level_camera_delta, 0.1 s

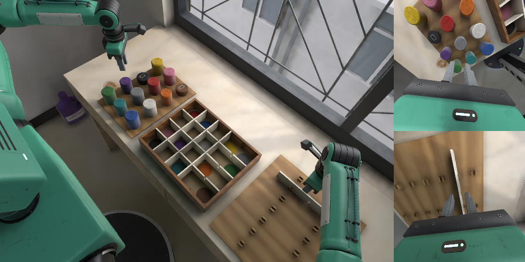R 390 823 310, 0 100 0, 73 0 68, 28. L -259 707 735, 0 100 -1, -4 -1 -100, 25. Base. Camera 935, 2 85 53, 100 -2 0

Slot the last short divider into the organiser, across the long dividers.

R499527499 L500500500 B500500500
